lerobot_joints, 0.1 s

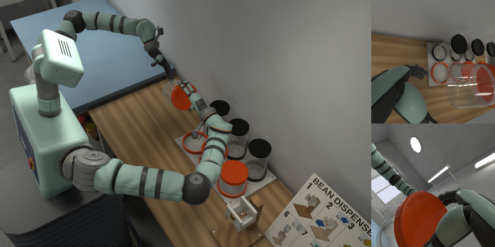R joints 77 63 -70 90 3 61 48, 527 -64 272, 1 91 -42, -6 42 91, 81, tips 13 -18 100, 19 95 100, 4 94 104. L joints 102 69 -83 94 -55 67 -125, 517 83 277, -47 -85 -24, -57 9 82, 81, tips 13 28 93, 18 -106 93, 4 -107 95. Torso joints 190. Base. Camera 7 -872 1173, 37 57 -74, 84 -54 0
{"right_j1.pos": 77.4, "right_j2.pos": 63.4, "right_j3.pos": -70.0, "right_j4.pos": 90.1, "right_j5.pos": 2.9, "right_j6.pos": 61.1, "right_j7.pos": 48.2, "right_grip.pos": 100, "right_thumb_x.pos": 12.7, "right_thumb_y.pos": -17.8, "right_thumb_z.pos": 99.7, "right_index_x.pos": 18.5, "right_index_y.pos": 95.3, "right_index_z.pos": 100.1, "right_middle_x.pos": 3.7, "right_middle_y.pos": 93.8, "right_middle_z.pos": 104.3, "left_j1.pos": 102.0, "left_j2.pos": 69.4, "left_j3.pos": -83.1, "left_j4.pos": 93.5, "left_j5.pos": -55.2, "left_j6.pos": 67.1, "left_j7.pos": -125.3, "left_grip.pos": 100, "left_thumb_x.pos": 12.9, "left_thumb_y.pos": 27.8, "left_thumb_z.pos": 92.7, "left_index_x.pos": 17.8, "left_index_y.pos": -106.1, "left_index_z.pos": 93.2, "left_middle_x.pos": 3.7, "left_middle_y.pos": -107.1, "left_middle_z.pos": 94.6, "t1.pos": 190.4, "forward.pos": 0.0, "left.pos": 0.0, "turn_left.pos": 0.0}

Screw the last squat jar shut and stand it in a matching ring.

{"right_j1.pos": 77.4, "right_j2.pos": 63.4, "right_j3.pos": -69.9, "right_j4.pos": 90.2, "right_j5.pos": 2.9, "right_j6.pos": 61.2, "right_j7.pos": 48.2, "right_grip.pos": 100, "right_thumb_x.pos": 11.6, "right_thumb_y.pos": 15.2, "right_thumb_z.pos": 104.7, "right_index_x.pos": 16.1, "right_index_y.pos": 61.4, "right_index_z.pos": 105.0, "right_middle_x.pos": 4.7, "right_middle_y.pos": 68.1, "right_middle_z.pos": 105.8, "left_j1.pos": 91.8, "left_j2.pos": 68.1, "left_j3.pos": -79.8, "left_j4.pos": 92.6, "left_j5.pos": -44.8, "left_j6.pos": 62.4, "left_j7.pos": -123.7, "left_grip.pos": 100, "left_thumb_x.pos": 12.9, "left_thumb_y.pos": 28.0, "left_thumb_z.pos": 92.6, "left_index_x.pos": 17.7, "left_index_y.pos": -105.7, "left_index_z.pos": 93.1, "left_middle_x.pos": 3.7, "left_middle_y.pos": -107.2, "left_middle_z.pos": 94.5, "t1.pos": 190.4, "forward.pos": 0.1, "left.pos": -0.1, "turn_left.pos": 0.0}
